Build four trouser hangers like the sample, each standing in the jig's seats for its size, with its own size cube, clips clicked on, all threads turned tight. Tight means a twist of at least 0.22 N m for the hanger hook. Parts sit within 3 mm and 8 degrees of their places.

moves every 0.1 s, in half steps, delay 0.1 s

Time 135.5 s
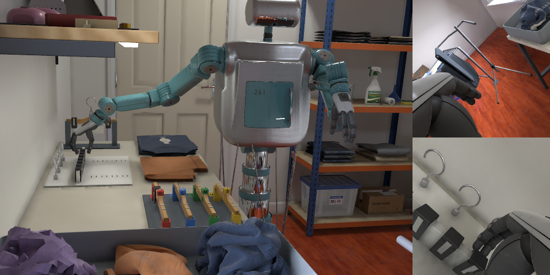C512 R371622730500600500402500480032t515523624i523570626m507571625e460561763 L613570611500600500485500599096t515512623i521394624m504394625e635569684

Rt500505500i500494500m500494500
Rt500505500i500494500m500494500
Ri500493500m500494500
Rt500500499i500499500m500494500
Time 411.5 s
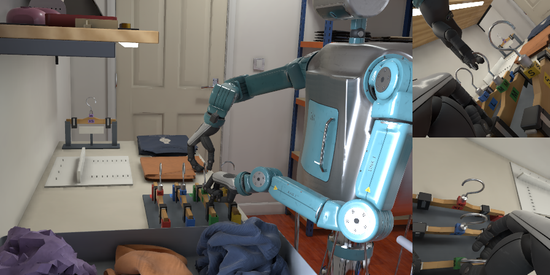C512 R504594587527596490411529536023t524529624i524568625m505568625e532540653 L510614566461586533566551445000t521455580i517450625m506457575e591591481

R503458496500416500500t493504500m501497500 L552460514498500498500i500499500
R503460496498426498500t495517496i499492498m501491498 L579484518i500501500
R506474497498430498500t496499500i500499500m501500500 L573508519498498498500i500501500
R510492499500430500500t497494502m501501501 L550524512
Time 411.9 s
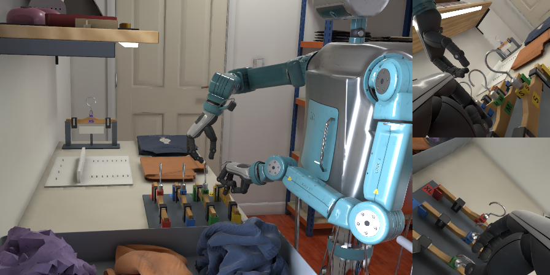C512 R505586587529595507407530480011t518537622i523564624m506563624e534533658 L522608568462587532566550444000t521455580i517452624m506457575e598592483

R525500503500432500500t498489503 L523530507
R541502505500432500500m500501501 L506528501
R558500511500432500500 L502524498
R566500512500432500500e528486529 L504522498
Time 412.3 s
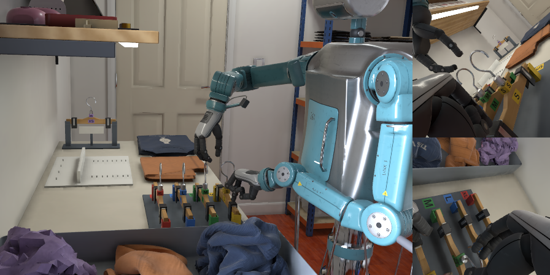C512 R511585588522596520427530438023t515528625i524566625m507566625e538532663 L526614570462587532567550444000t521455580i517452625m506457575e605593485

R562500512500432498500e526486527 L504520498
R550502510500430498500e518490518 L503524496
R531502506500430498500
R513508504500432500500 Li501503499
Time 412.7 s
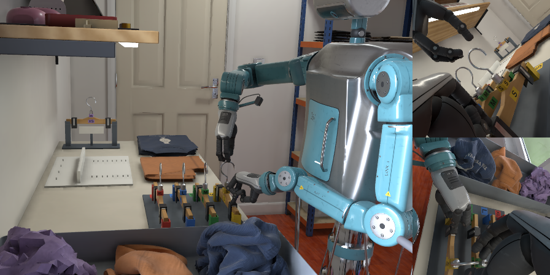C512 R521585590512595527460530413023t515528625i524566625m507566625e543529668 L527615569461586533566551445000t521455580i517450625m506457575e607593484

R502530504500432500500 Li501504499
R501550504500448500500 Li501505498
R498550500500512500500
R494536499502578500500 Li501506498
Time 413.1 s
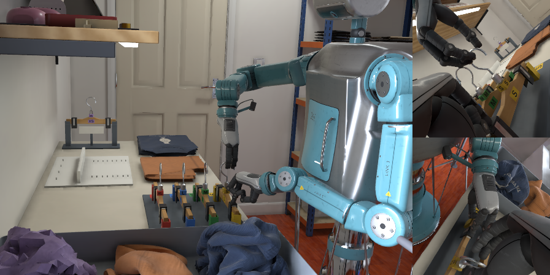C512 R523592591499595530502530405023t515528625i524566625m507566625e543531667 L527615569461586533566551445000t521455580i517449625m506457575e607593484

R492518499500610500500
R492504499500616500500 Li501507498
R492500501500616500500e498512496 Li501506498
R492500501500616500500e488514487 Li501508497
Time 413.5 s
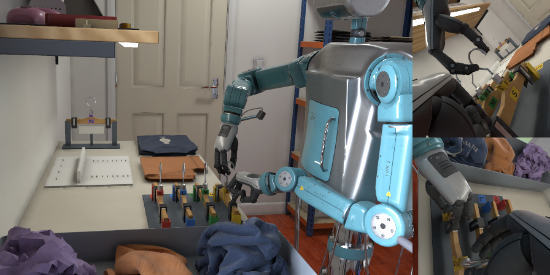C512 R523595590520595523436531430024t515527625i524566625m507567626e545535668 L527615569461586533566551445000t521455580i517449625m506457575e607593484

R490502503500616502500
R491502505500618502500 Li501507498
R493500507500618500500 L502522498i501507498
R497500506500616500500
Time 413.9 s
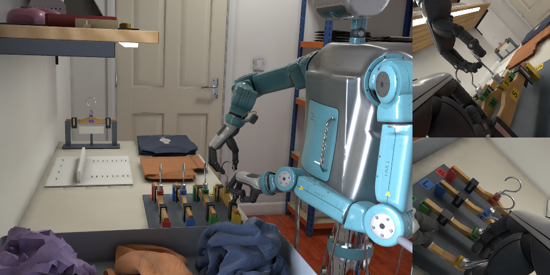C512 R521595590530595500405530501024t515527625i524566625m507567626e542539664 L527615569461586533566551445000t521455580i517451625m506457575e607593484

R499500506500616500500m499499499e473526459
R499500506500596500500e466492468
R498496502502512500500m499498499e479464497
R498488496502426500500t500500499
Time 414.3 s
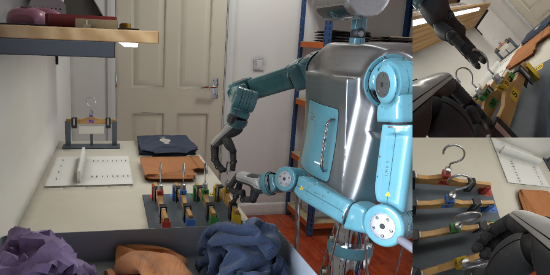C512 R521595590523595481427530562024t515527625i524566625m506567625e536543656 L527615569461586533566551445000t521455580i517451625m506457575e607593484

R501470494500384500500
R503458494498376500500m501500501
R503456494498376500500
R505466495500376500500
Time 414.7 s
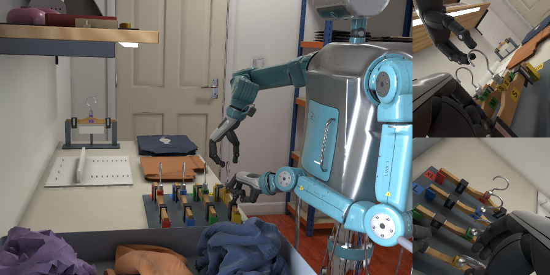C512 R522589590529595503405530491023t515527624i524566625m506566625e539534663 L527615569461586533566551445000t521455580i517451625m506457575e607593484

R506480499500376500500t500500501
R506494501500376498500
R504500501500376498500
R504502501500374500500
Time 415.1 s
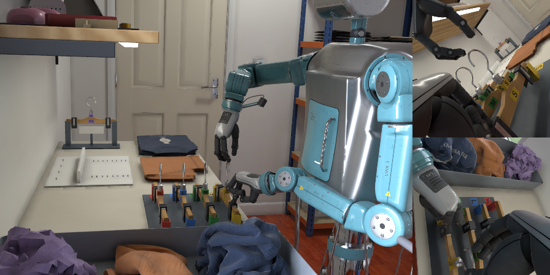C512 R523585590516595526447530421024t515527625i524566625m507566626e544529668 L527615569461586533566551445000t521455580i517451625m506457575e607593484

R504500503500374500500e485492490
R505500505500376500500
R503500508500376500500
R501502506500374500500
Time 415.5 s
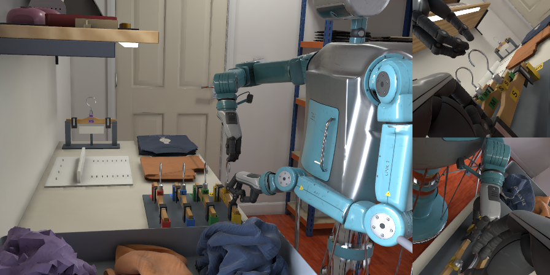C512 R523585591490595529528530409023t515527625i524566625m507566626e541528666 L527615569461586533566551445000t521455580i517451625m506457575e607593484

R499504506500374500500
R499512508500376500500e465502464
R497532508500376500500e467508462
R495544507500386500500e473518463
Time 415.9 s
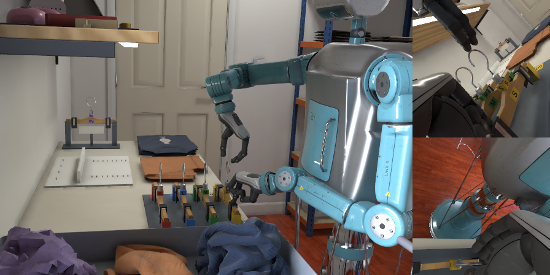C512 R523586592473595514584530456023t515527625i524566625m507566626e534529660 L527615569461586533566551445000t521455580i517451625m506457575e607593484

R496532502502430498500e483514476
R498512500500474500500
hold
Li501507497
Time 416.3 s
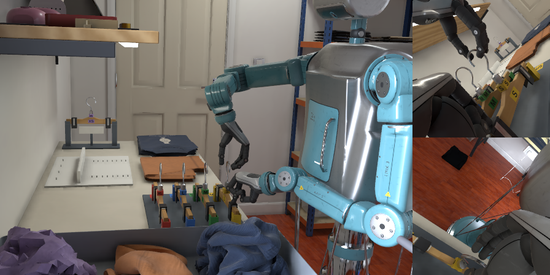C512 R522592592470595498595530505023t515527625i524566625m507566626e531531655 L527615569461586533566551445000t521455580i517451625m506457575e607593484

hold
R500508498502532500500 Li501506497
R501520494502578500500
R501520494502612500500
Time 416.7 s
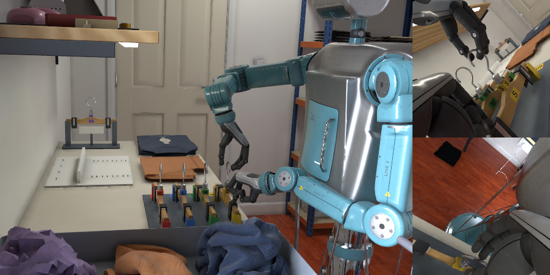C512 R522593592470595503595530491023t515527625i524566625m507566626e531531655 L527615569461586533566551445000t521456580i517452624m506457575e607593484

R501510494500622500500
R499502492498624500500e535494538 Li501505498
R497500492498624500500 Li501504498
R495500495500624500500m500500499
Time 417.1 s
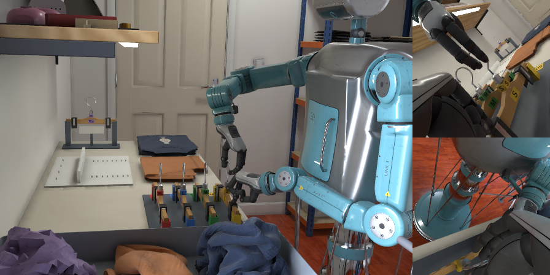C512 R522595591483595525554530421024t515527625i524566625m507566626e537533662 L527615569461586533566551445000t521456580i517452624m506457575e607593484

R495500495500624500500 Li500503498
R495500495498624500500t501501499m499500499
R494500497498624500500 Li500502499
R492500499498624500500
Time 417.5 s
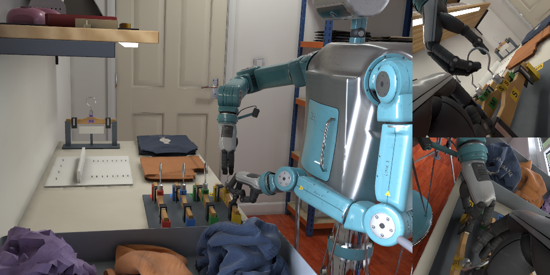C512 R523595590508595529473530409024t515527624i524566625m507566625e543533667 L527615569461586533566551445000t521456580i517452625m506457575e607593484

R492500499500626500500e498512496 Li500501499
R492500501500626500500
R492500501500626500500t501501500 Li500501499
R492500503500626500500t501507499i500498500m500497499 Li500501499
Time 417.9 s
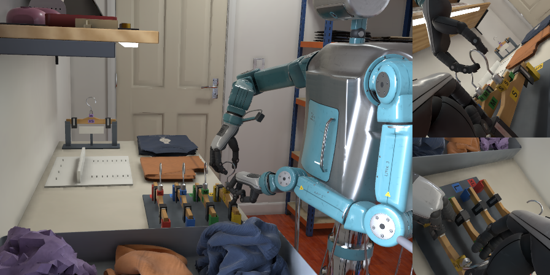C512 R522595590528595512412530463024t515527624i524566625m506567625e544536667 L527615569461586533566551445000t521456580i517451625m506457575e607593484

R493500505500624502500t501512497i499495499m500494498 Li500500499
R495500505500624502500t502514497i499494499m500493498e470532455
R497500506500624500500t501509498i500496499m500496499e464516454
R497498504502564500500t501501500i501500500m500499500e469480476 Li500500499
